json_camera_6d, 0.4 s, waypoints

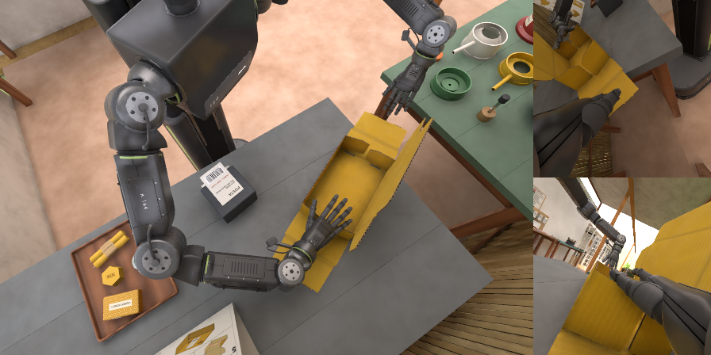R 151 113 775, 28 -25 93, 63 -68 -37, 41, tips 59 73 73, 29 123 78, 5 131 84, -19 124 79, -41 103 70. L 435 -283 895, 21 16 97, 52 -86 3, 25, tips 47 -87 63, 23 -120 82, 4 -129 86, -15 -119 86, -33 -103 72. Base. Camera 800, -6 -38 -92
{"right": {"position": [0.151, 0.113, 0.775], "rotation": [-0.726, -0.687, 0.035, 0.629, -0.683, -0.371], "gripper": 0.041, "thumb": [0.059, 0.073, 0.073], "index": [0.029, 0.123, 0.078], "middle": [0.005, 0.131, 0.084], "ring": [-0.019, 0.124, 0.079], "little": [-0.041, 0.103, 0.070]}, "left": {"position": [0.435, -0.283, 0.895], "rotation": [-0.832, -0.492, 0.258, 0.516, -0.856, 0.030], "gripper": 0.025, "thumb": [0.047, -0.087, 0.063], "index": [0.023, -0.120, 0.082], "middle": [0.004, -0.129, 0.086], "ring": [-0.015, -0.119, 0.086], "little": [-0.033, -0.103, 0.072]}, "base": [0.000, 0.000, 0.000]}

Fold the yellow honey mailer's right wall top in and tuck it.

{"right": {"position": [0.152, 0.117, 0.785], "rotation": [-0.721, -0.693, 0.009, 0.642, -0.673, -0.367], "gripper": 0.044, "thumb": [0.055, 0.071, 0.076], "index": [0.028, 0.122, 0.079], "middle": [0.005, 0.132, 0.082], "ring": [-0.019, 0.124, 0.078], "little": [-0.044, 0.101, 0.071]}, "left": {"position": [0.451, -0.288, 0.935], "rotation": [-0.831, -0.494, 0.258, 0.516, -0.856, 0.023], "gripper": 0.025, "thumb": [0.047, -0.087, 0.063], "index": [0.023, -0.120, 0.081], "middle": [0.004, -0.129, 0.085], "ring": [-0.015, -0.121, 0.082], "little": [-0.033, -0.104, 0.071]}, "base": [0.000, 0.000, 0.000]}
